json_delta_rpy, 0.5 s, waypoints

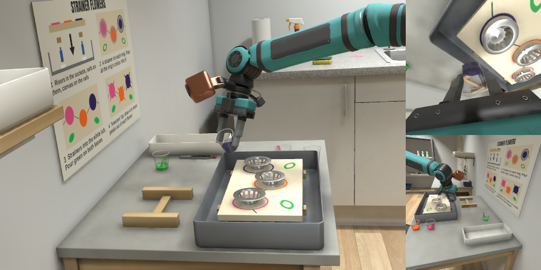R 615 -246 134, 27 34 -90, -80 61 -1, 47. Camera 543 1062 550, 10 -95 -29, -99 -8 -8

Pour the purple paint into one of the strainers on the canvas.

{"arm": {"position": {"x": -94.0, "y": -13.4, "z": -4.3}, "rotation": {"roll": -7.0, "pitch": 6.3, "yaw": 11.2}, "grip": 0.40}}
